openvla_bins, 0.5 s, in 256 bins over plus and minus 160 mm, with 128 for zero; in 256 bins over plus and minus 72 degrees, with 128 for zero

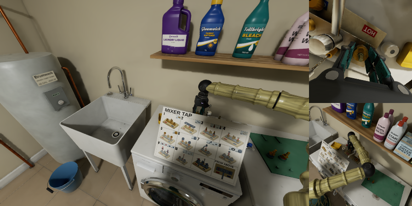R 334 82 839, 0 83 56, -98 -10 15, 39. Base. Camera 1476, 0 -83 -56

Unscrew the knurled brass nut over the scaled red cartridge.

128 128 128 127 45 72 67 128 128 128
